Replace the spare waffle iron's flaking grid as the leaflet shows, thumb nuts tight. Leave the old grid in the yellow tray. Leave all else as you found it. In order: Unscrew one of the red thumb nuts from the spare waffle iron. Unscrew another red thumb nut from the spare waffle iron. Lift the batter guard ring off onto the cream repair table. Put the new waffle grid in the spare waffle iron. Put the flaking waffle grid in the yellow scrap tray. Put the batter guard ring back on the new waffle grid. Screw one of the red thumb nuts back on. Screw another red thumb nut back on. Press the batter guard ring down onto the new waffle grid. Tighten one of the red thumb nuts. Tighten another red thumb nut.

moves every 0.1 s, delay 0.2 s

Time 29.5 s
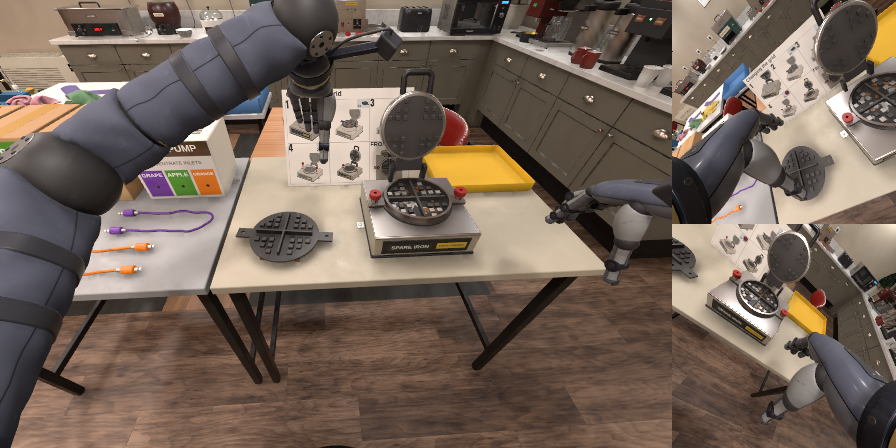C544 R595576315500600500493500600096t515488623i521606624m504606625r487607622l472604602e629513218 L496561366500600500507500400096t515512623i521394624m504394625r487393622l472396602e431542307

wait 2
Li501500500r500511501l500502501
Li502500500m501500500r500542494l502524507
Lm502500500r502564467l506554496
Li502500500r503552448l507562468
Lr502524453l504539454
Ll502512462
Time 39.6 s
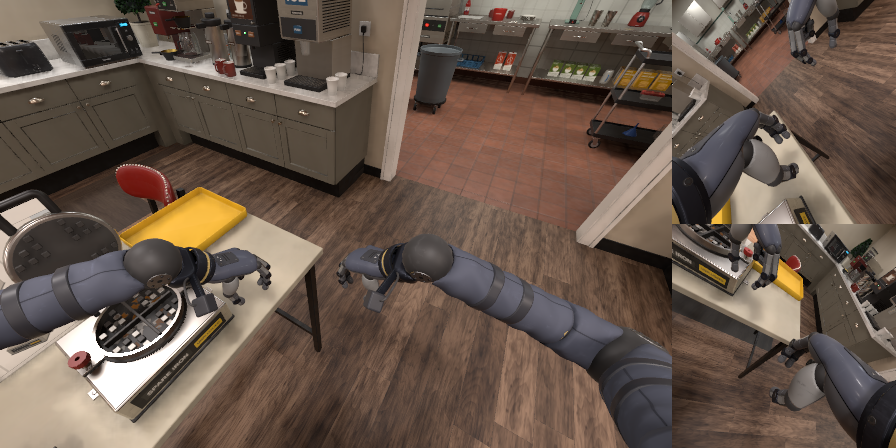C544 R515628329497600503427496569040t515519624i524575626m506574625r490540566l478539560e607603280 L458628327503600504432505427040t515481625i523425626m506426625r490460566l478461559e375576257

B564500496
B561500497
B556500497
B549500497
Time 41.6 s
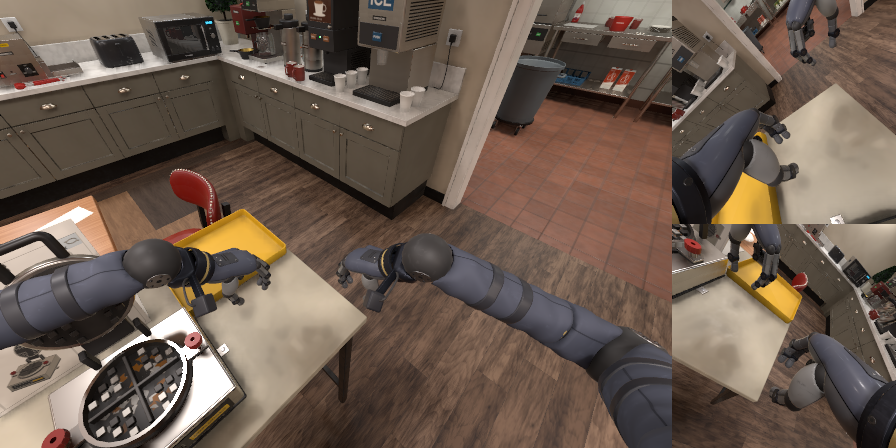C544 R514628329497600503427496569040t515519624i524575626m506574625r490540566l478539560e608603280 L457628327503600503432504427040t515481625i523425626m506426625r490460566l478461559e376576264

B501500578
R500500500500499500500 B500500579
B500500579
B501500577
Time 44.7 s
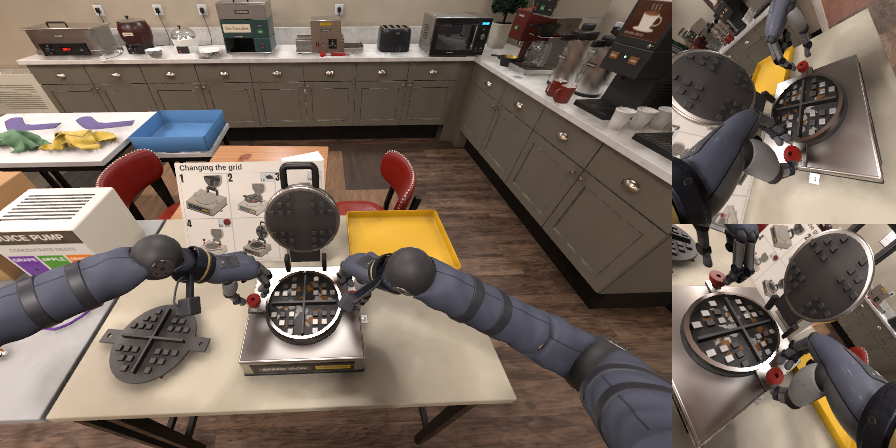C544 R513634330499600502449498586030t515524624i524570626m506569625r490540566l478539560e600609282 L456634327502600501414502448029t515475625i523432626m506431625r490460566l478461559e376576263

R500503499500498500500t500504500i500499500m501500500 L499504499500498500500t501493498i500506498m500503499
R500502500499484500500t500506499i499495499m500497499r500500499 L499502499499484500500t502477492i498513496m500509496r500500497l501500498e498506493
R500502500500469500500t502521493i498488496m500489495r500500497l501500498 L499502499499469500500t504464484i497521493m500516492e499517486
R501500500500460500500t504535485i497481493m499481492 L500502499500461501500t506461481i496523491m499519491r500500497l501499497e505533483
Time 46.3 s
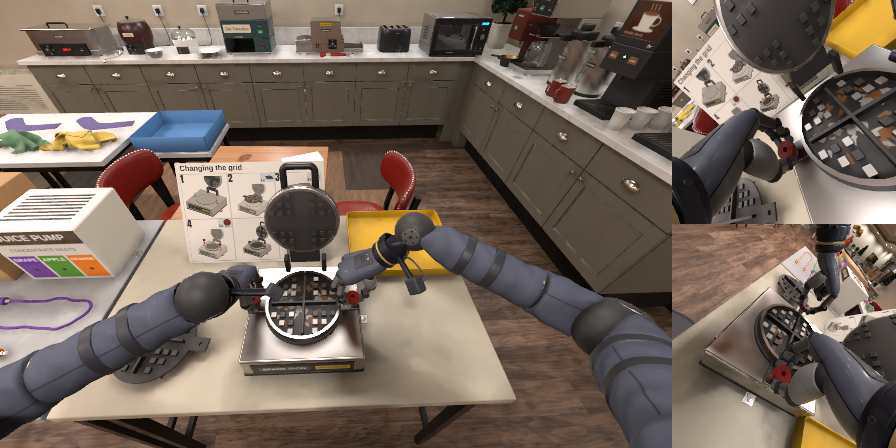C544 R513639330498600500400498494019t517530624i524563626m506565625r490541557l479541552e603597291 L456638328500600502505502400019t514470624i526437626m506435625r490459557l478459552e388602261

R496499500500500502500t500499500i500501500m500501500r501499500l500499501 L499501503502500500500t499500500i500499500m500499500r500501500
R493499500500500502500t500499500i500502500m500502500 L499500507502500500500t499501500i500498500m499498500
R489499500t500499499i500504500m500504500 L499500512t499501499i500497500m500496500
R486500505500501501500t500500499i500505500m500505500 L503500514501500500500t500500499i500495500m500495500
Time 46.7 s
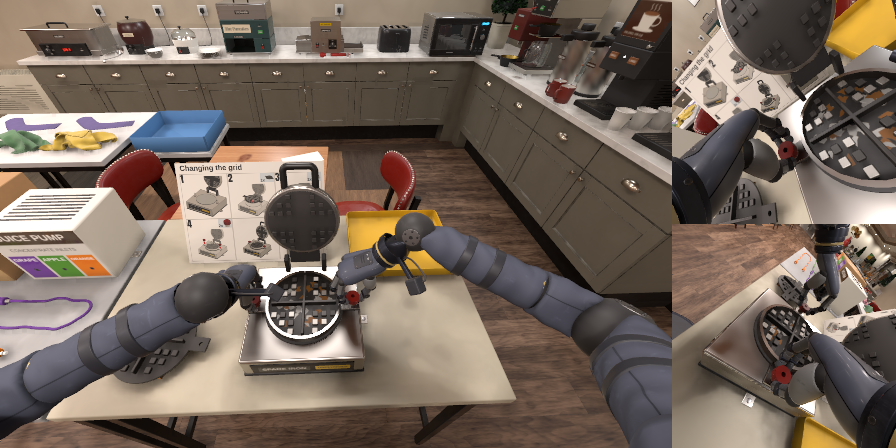C544 R512639330497600500400497494022t516527624i524563625m506565625r490541557l479541552e603597291 L456638328500600503505503400021t515472625i526437626m506436625r490459557l478459552e387602261

R487500512500502501500t500498499i500510500m500509500r499500503l501500502 L509501513501502500500t501502499i500490500m500490500r500500503l501501502
R485500513500503501500t497500499i500510500m500508500r499499504l500500503 L510501516501503500500t503501499i499489500m500491500r500501504l500501502
R480501508500503500500t496504499r500499504l500499503 L505501520501503500500t504498499i498492500m500494500l501503504
R478501499500503500500t497509499r500500505l501498503 L497500521501502499500t503494499r500500505
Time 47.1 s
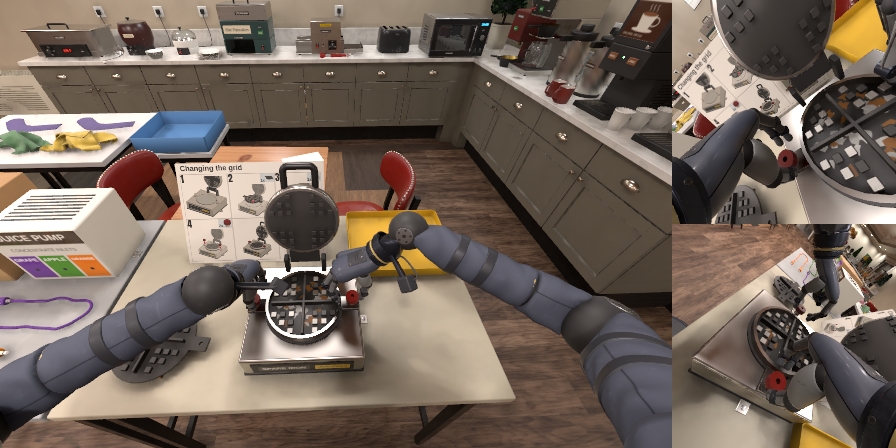C544 R509638332496600500400496496042t518513625i524569625m506570625r491540558l478540552e600598293 L458638332500600503503503400040t512485625i526431626m506430625r490460558l478459552e390603264

R479500490500503500500t501511500l501498503 L489499519501502499500t500491499l501501503
R487500484499503500500t504511500r500501503 L484499510501503500500t497492500r500499503
R498500480499503500500t508509500r500500502l500500502 L481498500501503500500t493494500i500501500m501500500r500500502l500500502
R510501483500504500500t508503500r500500502 L484499489501503500500t492499500
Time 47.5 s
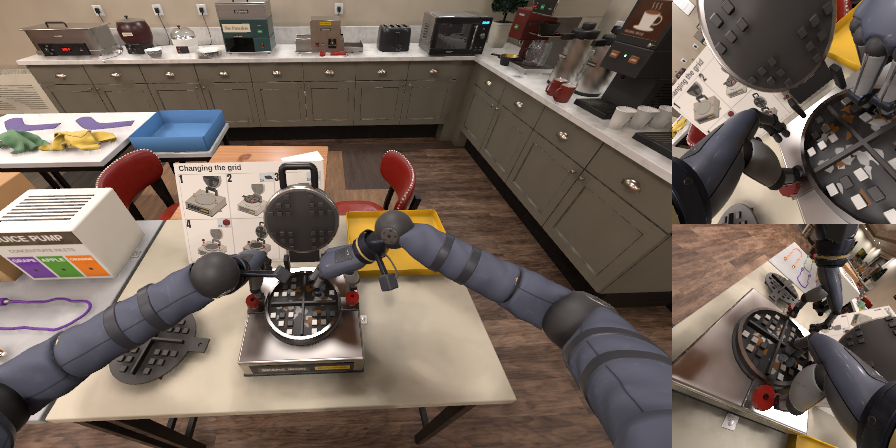C544 R501638332496600501400496501047t508514623i524576625m506576625r490540563l479538557e594599295 L458638339500600503499503400047t521485624i524423626m506424625r491460563l479462557e391602266

R518501489500504500500t507498501 L490500481501504500500t492504501l500500502
R521502497500504500500t505494501l500501501 L500501480501504500500t495507501
R519502506500504500500t502490502 L509500483500504500500t498510502
R513502514500503500500t498488502 L515499490500503500500t501507501r499500501
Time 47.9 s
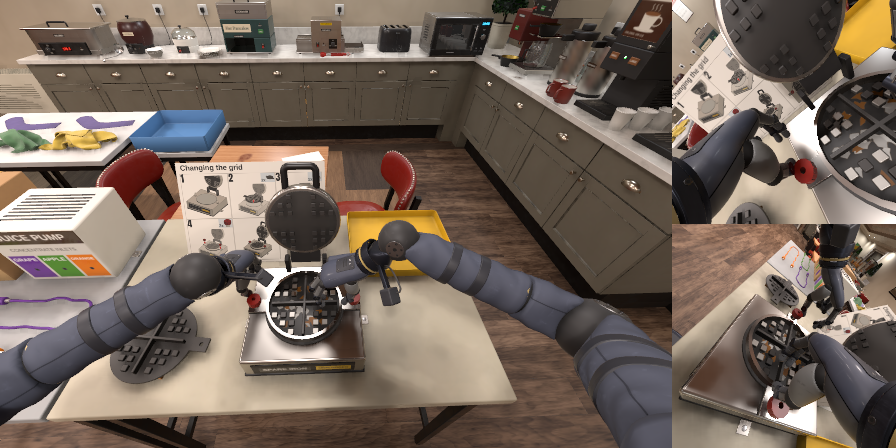C544 R504638327496600500400496506033t517528623i524576625m506576625r490540566l479538559e600599292 L452638336500600504494504400035t513474623i524424626m507424625r491460565l479462559e386599261

R507502519500503500500t495489501 L518500497500503500500t504506501
R499501519500503500500t491492501 L518500504500503500500t507503500
R492501517500503500500t490497500 L514499512500503500500t508500500
R484501510500503500500t489504500 L508499518500503499500t507496500
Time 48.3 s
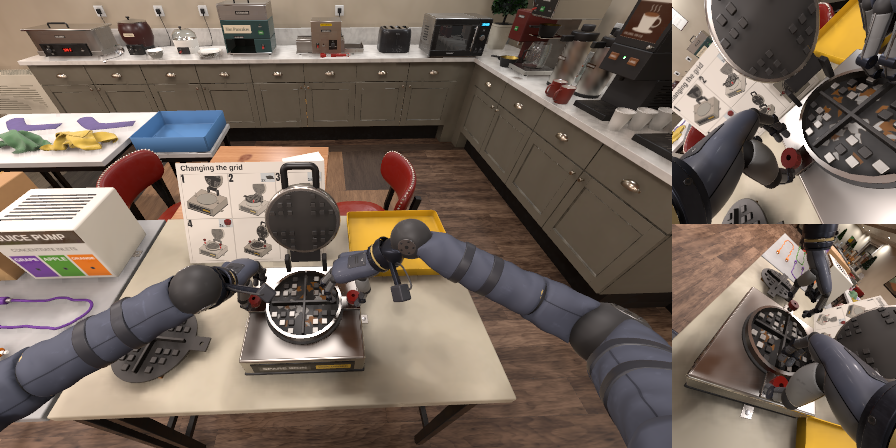C544 R509638331496600500401496511046t526516624i524576625m506576625r490540566l479539559e603599291 L457638332500600504489504401047t508486624i524424626m507424625r490460566l479461560e387600261

R478500502500503500500t491509499 L500500522501503499500t505492500e503495511
R479500493500503500500t495513500 L490499519501503500500t502490500
R485500485500503501500t502514500 L483499512501503500500t498490500
R496500481500503500500t507512500 L480499500501503500500t493493500
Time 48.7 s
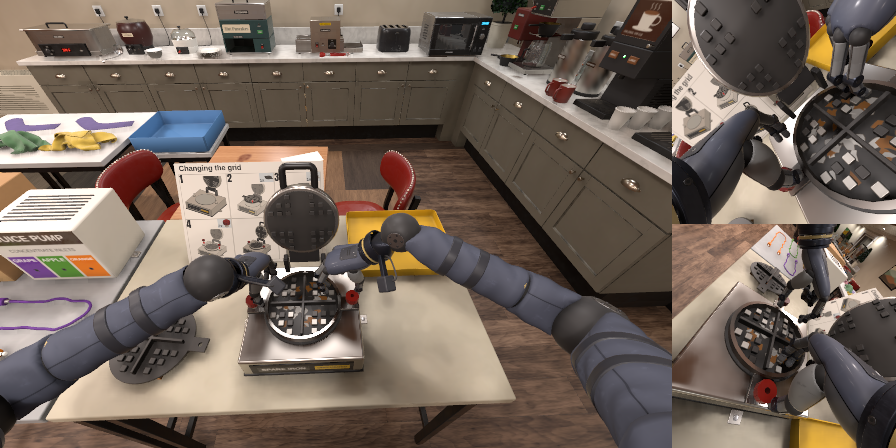C544 R503638335496600500401496516055t509506624i524576625m506576625r490540566l479539559e596599293 L461638337501600504484504401052t519490625i524424626m507424625r490460566l479461560e389600265

R508501481500504500500t511507500 L481500489500503500500t491498500
R516501487500504500500t511499501 L488500482500503500500t491504500
R520502494500504500500t510493502 L498500480500503500500t494509500
R520502504499504500500t506488502 L508500483500504500500t498511501
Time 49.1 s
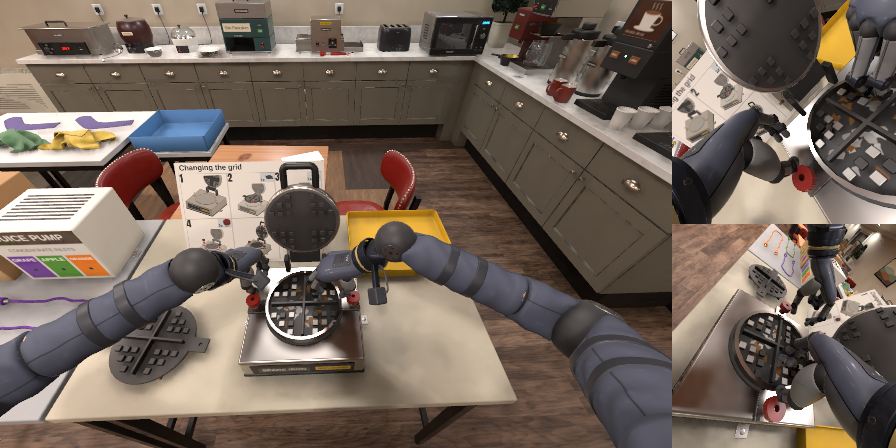C544 R502637329495600501402495520033t509528622i524576625m506576625r490540566l479539559e599600291 L455638338501600504479504402034t518472624i524424626m507424625r490460566l479461560e386596262

R517503513499504500500t501485502 L515500488500504500500t501511501
R509502518500504500500t495485502 L518500496500503500500t504509501
R503502520501503499500t492486502 L518500503500503500500t507504501
R495502519501503499500t486491501 L515500512500503500500t508500500
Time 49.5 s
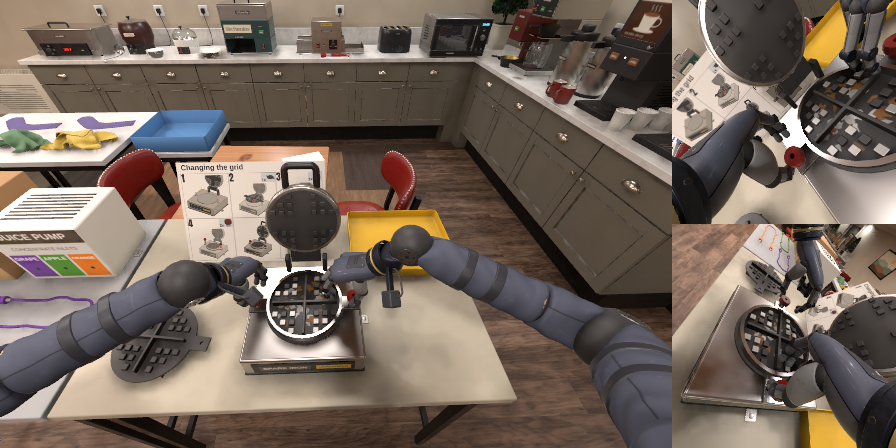C544 R508637330495600501403495526037t527525623i524576625m506576625r490540566l479539559e604600289 L456638332501600504474504404044t508483624i524424626m507424625r490460566l479461560e383596260

R485502515500503500500t484500500 L510500520500503500500t507496500
R480502506500503500500t488509500 L501500521500503500500t503494500
R478500496501503501500t491516500 L491499518501502499500t500491500
R485499486500503501500t499519500 L483499510501502499500t497491500
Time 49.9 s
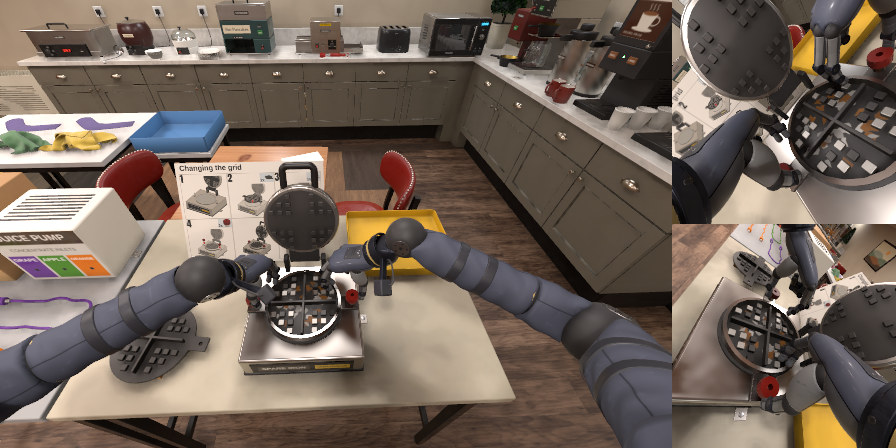C544 R506638336496600501405496531061t518500624i524576625m506576625r490540566l479539559e599600292 L462638335501600504469504405053t517491624i524424626m507424625r490460566l479461560e387598265

R494500479500503500500t506518500 L479500500500503500500t494494500
R505501480500503500500t512511501 L481500490500504500500t492500500
R514502483499504500500t513502501 L485501482500504500500t491506500
R519503492499504500500t512494502 L495501479500503501500t494511501
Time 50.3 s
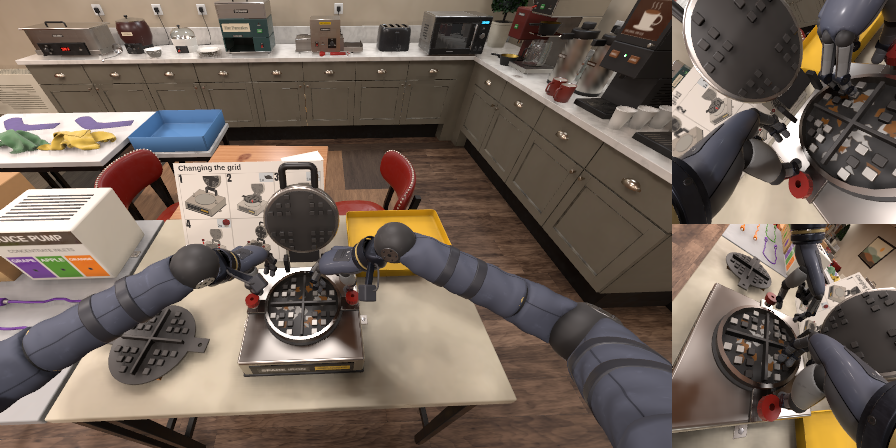C544 R501637333496600502406495535039t502522622i524576625m506576625r490540566l479539559e597602291 L458637339502600504465504406037t521475624i524424626m507424625r490460566l479461560e385596263

R522503502500504499500t509487503 L507500481500504500500t498512501
R519504511500504499500t503483503 L515500488500504500500t501508501
R513504518500504500500t496480503 L518501495500503500500t503505500
R504503521500504500500t493481502 L517500503500503500500t504502500
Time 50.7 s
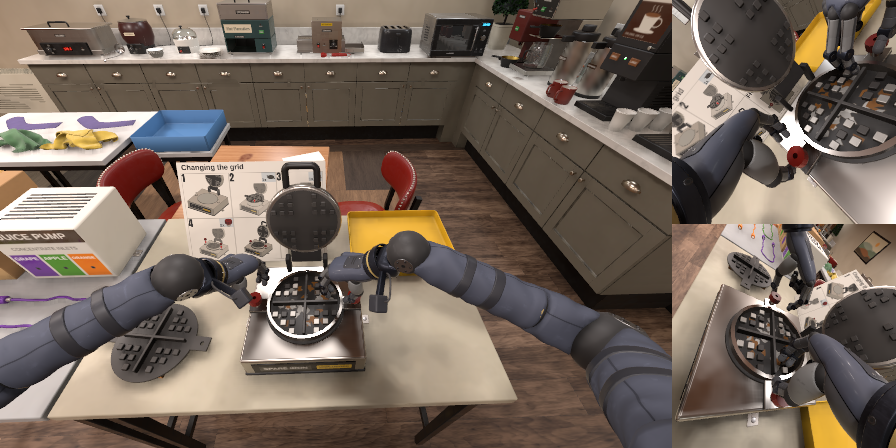C544 R507637330496600502408495539028t523533622i524576625m506576625r490540566l479539559e604601288 L456637333502600504460505408043t510482624i524424626m507424625r490460566l479461560e382594259

R497504521500504499500t485484502 L515500511500503500500t505498500
R491504517501503499500t478491501 L510501518500503500500t504496500
R485504512501503500500t475502501 L504501523500503500500t503493500
R485503504501503500500t475513501 L495501521500503500500t499490500e501494508
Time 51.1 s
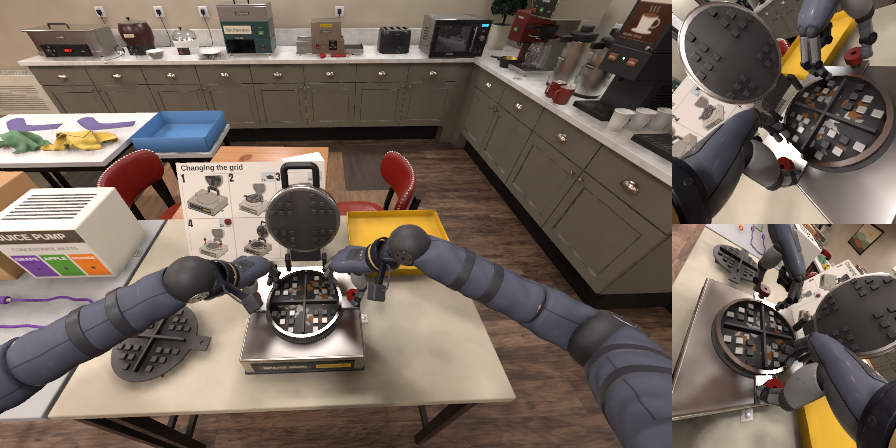C543 R507637336496600501411496545054t535507623i524576625m506576625r490540566l479539559e601601290 L463637333502600504455505411052t514491624i524424626m507424625r490460566l479461560e385596263

R487503497501502500500t476522500 L485501515500503500500t496490500e493489501
R495503492502502500500t478527499 L477502504500503500500t494494500
R505503490502502500500t481528498 L476503494500503500500t492499500
R514502493501502500500t483524497 L483503486499503501500t491507501
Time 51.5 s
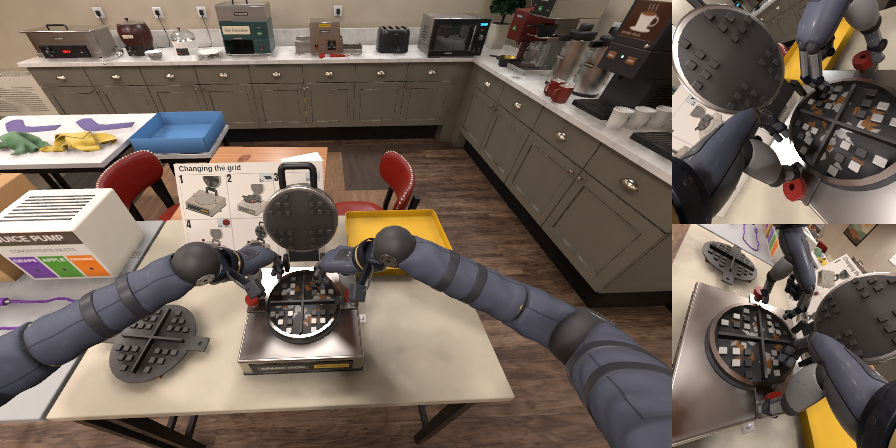C544 R501637334496600501413497550064t523497624i524576625m506576625r490540566l479539559e595603292 L462637339502600504451505413041t522480624i524424626m507424625r490460566l479461560e385594267

R518501498500502500500t487517497 L494503482499504501500t494513501
R519501507500503500500 L505502483500504500500t499514501
R519501516501503500500t487503498 L513502487500503500500t503512501
R515501522501503500500t485498499 L517501493499503500500t506508501
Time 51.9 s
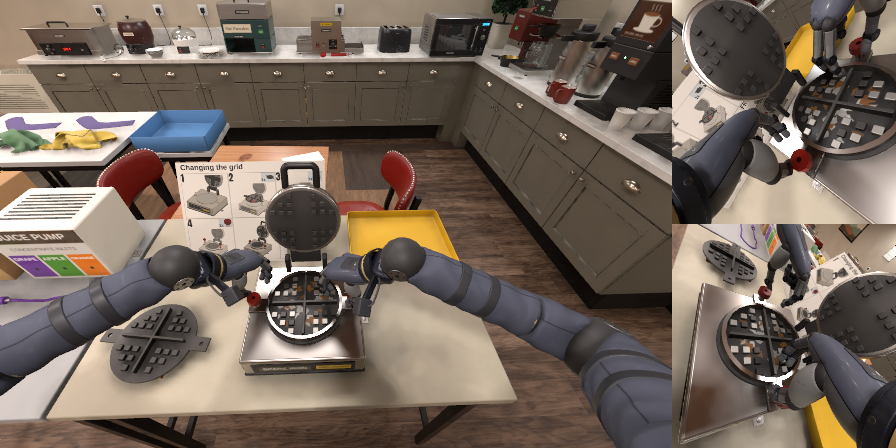C544 R506637329496600501416496554035t515526623i524576625m506576625r490540566l479539559e602604287 L456637334502600504447504415037t510476624i524424626m507424625r490460566l479461560e381591260

R510501526501503499500t480495499 L519501501499504500500t506503501
R503502528502503499500t475494498 L517501511500503500500t503498500
R496502527502503499500t471496498 L513502519500503500500t502495500
R492502520501503499500t469500497 L505502522499503500500t501493500
